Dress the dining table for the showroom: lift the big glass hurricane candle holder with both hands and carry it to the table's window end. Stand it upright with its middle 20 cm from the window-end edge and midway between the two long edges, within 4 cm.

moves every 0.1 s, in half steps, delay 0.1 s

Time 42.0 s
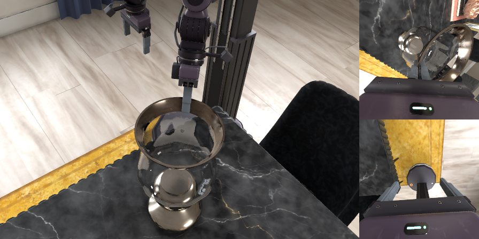C549 R471709512500600500440500580110e451588565 L511688419494589455490455411005e579589455

L501502514
L502504509499502498535
hold
hold
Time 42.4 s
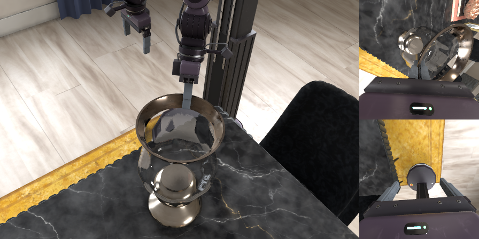C549 R471709513500600500440500580110e451588565 L511688420494589455490454412005e579589455

hold
hold
L501504504500500500500
hold
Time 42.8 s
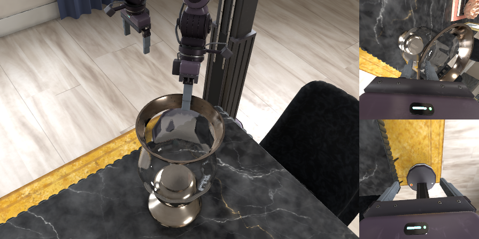C549 R471709513500600500440500580110e451588565 L511688421494589455489454412040e579589455

hold
hold
hold
R504498486488504495460 L503456513
R507494468477508491460 L507418518498500501490
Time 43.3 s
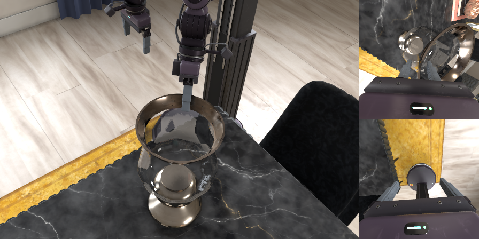C549 R471709513500600500440500580110e451588565 L511688421494589455489454412040e578589455

R509492464475510492460 L526428507494506505500
R511492463478508492500 L550458488486512509500
R512492461478508492500 L558476479486514511500e612566514
R511494463482506494460 L550484479488514510500e596558522
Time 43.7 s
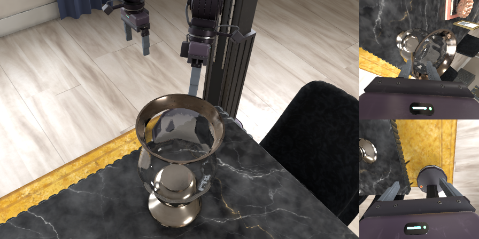C549 R473707503507598481446519582093e445591570 L518673421487585450486448416040e601595461

R506496466485506494460 L542488481486514509500e572518544
R503494469485506494460 L539484484486514509500e559484568
R505492465481506492473 L544482487485516510500e562474591
R509490454477508491500 L553480482482518512500e566484606
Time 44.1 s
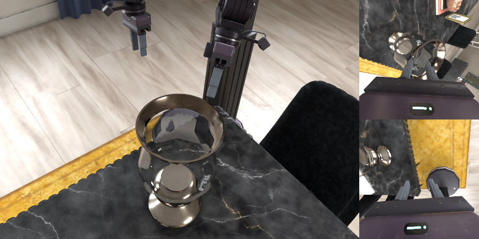C549 R475705495510595469451532581036e443594571 L528670416475579444481439423030e616595475

R513486443474510490500 L559482477481520515500e565504607
R516484435474510490500 L561486473480522516500e564532597
R517484429474510490500 L554492471478524518500e556548581
R514484429474510490500 L547498472478524518500
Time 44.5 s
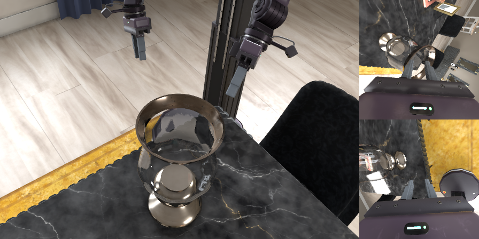C549 R477702484514587453459548578030e441597570 L538666411459568439478428435030e627598493

R511484431473510489500 L538502474478522518500
R509482433471510490500 L529506476478522518500
R511482434471510490500 L521514475478524518500
R514482435473510489500 L518522472477524516500
